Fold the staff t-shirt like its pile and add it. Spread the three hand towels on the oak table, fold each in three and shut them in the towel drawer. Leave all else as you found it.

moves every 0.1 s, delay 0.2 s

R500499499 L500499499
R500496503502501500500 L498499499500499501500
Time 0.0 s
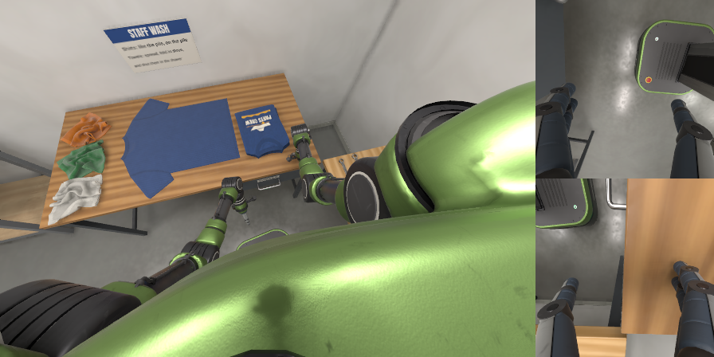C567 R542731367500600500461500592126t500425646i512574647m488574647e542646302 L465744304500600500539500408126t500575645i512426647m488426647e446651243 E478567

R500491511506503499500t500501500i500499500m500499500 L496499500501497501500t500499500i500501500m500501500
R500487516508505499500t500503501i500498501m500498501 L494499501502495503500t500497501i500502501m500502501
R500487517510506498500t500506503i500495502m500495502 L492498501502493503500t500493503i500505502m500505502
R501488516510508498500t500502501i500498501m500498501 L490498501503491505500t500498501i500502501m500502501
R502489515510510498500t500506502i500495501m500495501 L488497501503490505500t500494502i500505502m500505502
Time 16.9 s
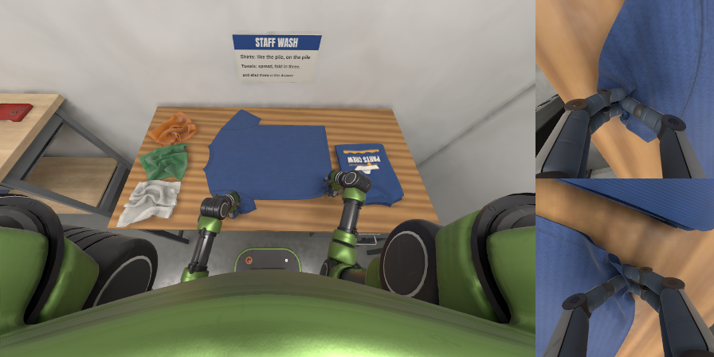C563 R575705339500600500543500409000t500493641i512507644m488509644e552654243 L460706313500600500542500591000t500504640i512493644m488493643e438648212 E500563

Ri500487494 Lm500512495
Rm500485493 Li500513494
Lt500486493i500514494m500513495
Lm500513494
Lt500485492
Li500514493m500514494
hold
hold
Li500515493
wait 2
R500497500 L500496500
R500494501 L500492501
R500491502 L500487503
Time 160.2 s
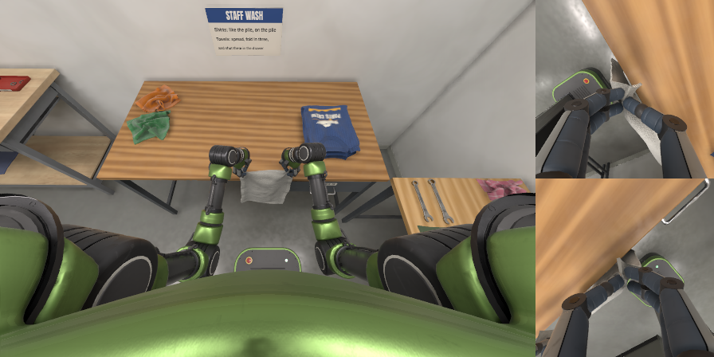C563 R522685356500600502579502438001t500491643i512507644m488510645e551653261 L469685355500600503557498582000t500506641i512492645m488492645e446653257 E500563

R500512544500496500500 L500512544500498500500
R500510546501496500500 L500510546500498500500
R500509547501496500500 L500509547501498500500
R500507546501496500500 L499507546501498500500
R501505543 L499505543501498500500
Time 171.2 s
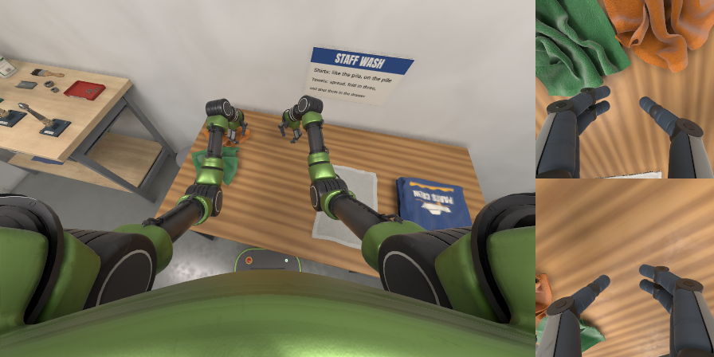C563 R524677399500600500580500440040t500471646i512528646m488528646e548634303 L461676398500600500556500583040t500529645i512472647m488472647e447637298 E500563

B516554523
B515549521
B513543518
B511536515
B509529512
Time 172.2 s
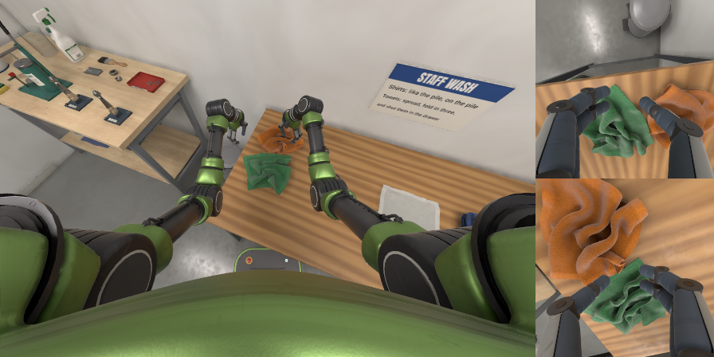C563 R524677399500600500580500440040t500471646i512528646m488528646e549634303 L462677398500600500556500583040t500529645i512472647m488472647e448637298 E500563

hold
hold
hold
hold
hold
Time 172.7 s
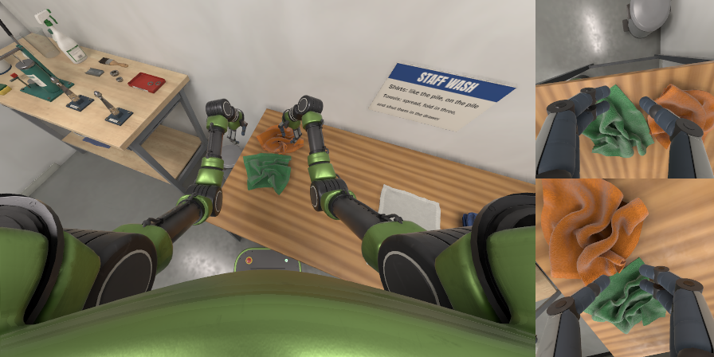C563 R523677399500600500580500440040t500471646i512528646m488528646e547634303 L461676398500600500556500583040t500529645i512472647m488472647e446637298 E500563

hold
R501499496500499500500 L502499497500502500500
R500500495500497500500t500501500i500499500 L504499495500505500500t500499500i500501500m500501500
R499501492500495500500 L506500493500508500500
R499502491500493500500i500499500 L507501491500510500500
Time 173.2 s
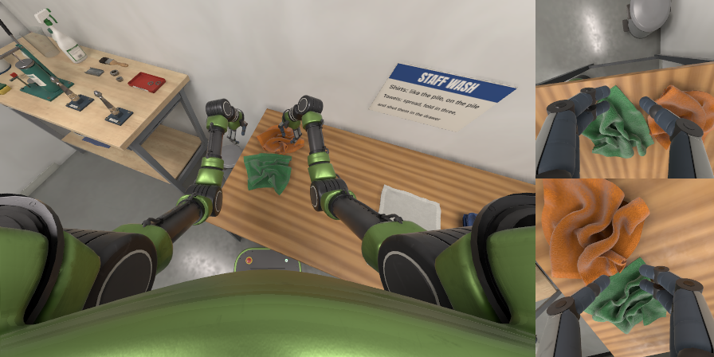C563 R524677399500600500580500440040t500471646i512528646m488528646e548634303 L461676398500600500556500583040t500529645i512472647m488472647e447637298 E500563

R499503488500492499500m500499500 L509502489500512500500
R499506487500491499500t500501500 L510504488500514501500i500501500
R498510486500489499500 L512506487500517501500
R498513485500488500500 L512508487500519501500
R499516486499487500500t500504499i500497500m500497500 L512512487499521500500t500496499i500503499m500503499
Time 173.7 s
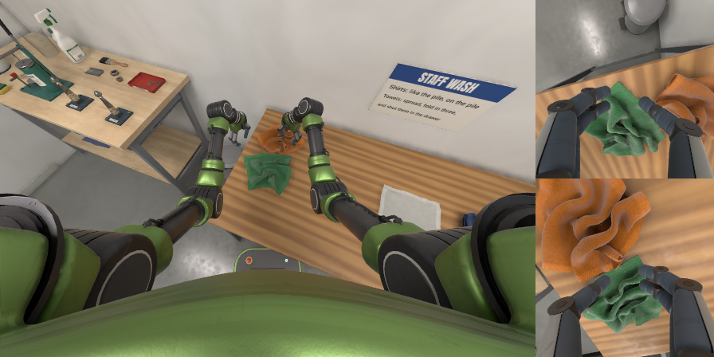C563 R523678395501600500585499448039t500472646i512527646m488527646e548636301 L464677395500600500568500573038t500528645i512473647m488473647e447638297 E500563

R499519487499486499500t500501500i500498500m500498500 L511516488499522500500t500498500i500501500m500501500
R499522489499485499500t500504499i500498500m500498500 L509519489499523500500t500497500i500503500m500502500
R499525491500486499500t500500501i500500501m500499500 L508521490500523501500t500501500i500499500m500499500
R499525493500487500500 L506523492500522501500t500501500i500500501m500501500
R500526495500489500500t500499500 L505524494500521501500i500499500
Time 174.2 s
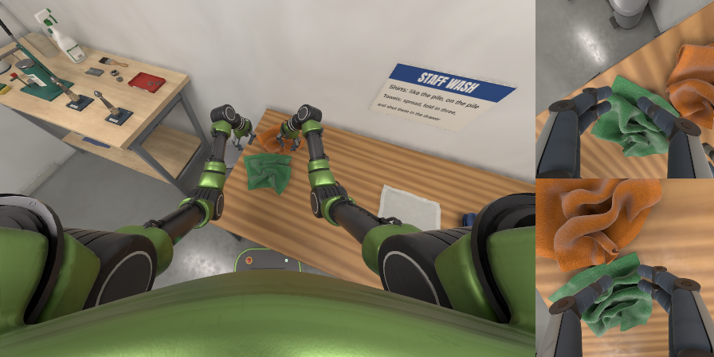C563 R523685390502600499594498465034t500474645i512525646m488525646e548638299 L469683390499600499587502550034t500526645i512475646m488474646e448639296 E500563

R500525497i500499499 L503524496499518500500
R500526499 L502524498499515500500
R500525499 L500527499500509500500
R500524499 L500530499
R500520499m500501500 L499529498
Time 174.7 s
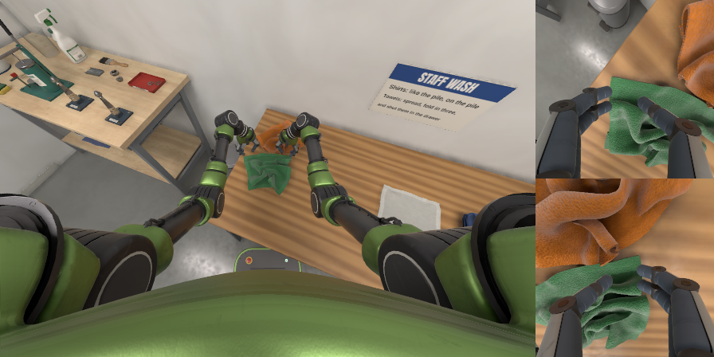C563 R523696389502600499598498478033t500474645i512525646m488525646e548637299 L471693388497600499597503523035t500527645i512475646m488475646e448637298 E500563

R500516498 L500525498
R500510498 L500516499
L500508499
hold
R500500499
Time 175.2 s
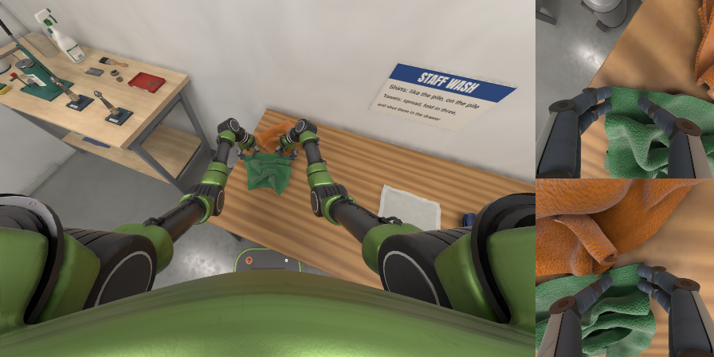C563 R523704389502600499598498478033t500474645i512524646m488525646e548637299 L471704388497600499598503520035t500527645i512474646m488475646e448636299 E500563

hold
Lt500500501
hold
R500501499t500499500 L500501499
R500502499t500502500i500499500m500498500 Lt500497499i500502500m500502500
R499502500t500509498i500494499m500493499 L501502499t500489497i500508498m500508498
R498501500t500517495i500488497m500487497 L502502499t500481493i500514496m500514496
R497501500t500523490i500481494m500481494 L503501500t500477491i500518494m500518494
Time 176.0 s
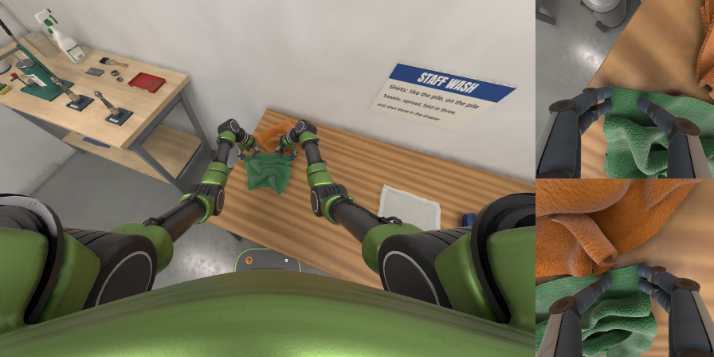C563 R523705389502600500598498478032t500475645i512524646m488525646e548637300 L471705388498600500598502520032t500525645i512475646m488476646e448636299 E500563

Rt500520491i500483494m500483494 Lt500482492i500516495m500515495
R497499499t500509497i500490498m500491498 L503499500t500491497i500509498m500509498
R497499499t500503501i500496500m500496500 Lt500498501i500504500m500504500
R497499499t500500502i500499501m500498501 L503498499t500501503i500501501m500501501
Rt500501501i500498500m500497500 L503499499m500501501
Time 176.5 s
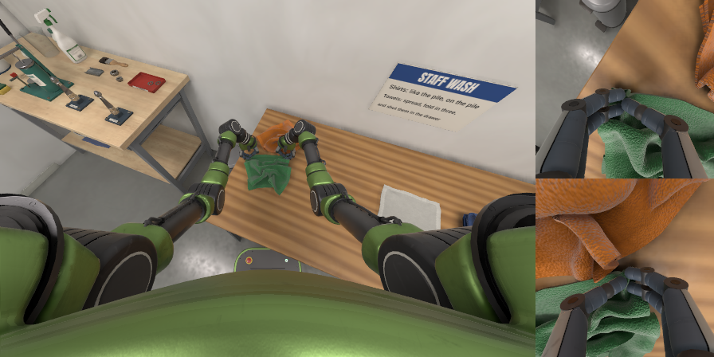C563 R522705389502600500598498478000t500494639i512508643m488509643e548637300 L472706388497600500598503520000t500504638i512492642m488492642e449636299 E500563

R497499500t500499502i500499501m500498500 L503499500t500502502i500500501m500500501
R497500500t500502501i500497500m500496499 L503500500t500500501i500502500m500501500
R497500500 L503500500t500501502i500501501m500501501
R497500500t500506498i500494498m500493498 L503500499t500497499i500505499m500504499
R497500500 L503500499t500495498i500506498m500506498
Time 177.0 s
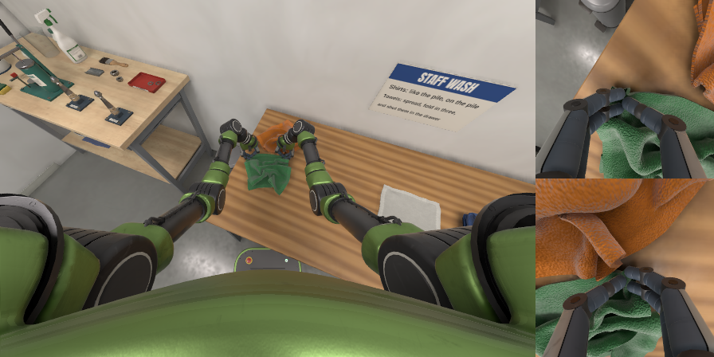C563 R520705389502600500598498478000t500494642i512508644m488510645e547636300 L473705389497600500598503520000t500505641i512492644m488492644e449636300 E500563

R497500500t500510495i500490496m500489496 L503500499t500491497i500509497m500509497
R497500499t500511495m500489495 Lt500492497m500508497
R497500499t500510495 L502500499
Rm500490496 Lt500494498i500507497m500506498
Rt500509496i500492497 L501500499t500497499i500505498m500504499
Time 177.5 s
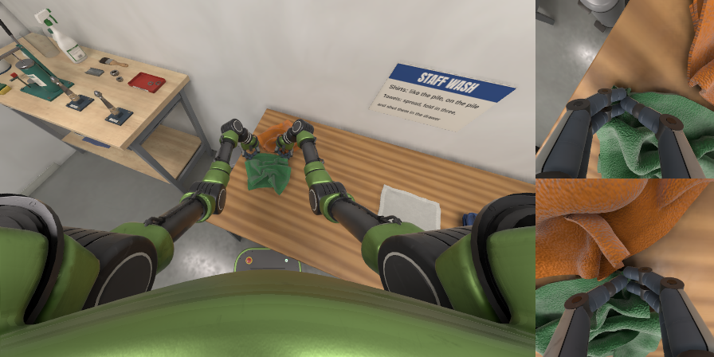C563 R519705390502600500598498478000t500495642i512507644m488509645e547636301 L474705389497600500598503520000t500503641i512493645m488495644e450636300 E500563

Rt500511494i500490496m500488495 Lt500495498i500507498m500506498
Rt500515492i500487494m500485493 Lt500487493i500513494m500512494
Ri500486494 Lt500485491i500515493m500514493
Rm500485493 Lm500514493
Rt500515492 Lt500486492i500515493
hold
hold
Rm500484493
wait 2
R500497497t500516491i500486493 L500497497
R500493495 L500493495500499499500
R500487492500501501500 L500487492500498498500
R500482491501502502500 L500481491500497498500
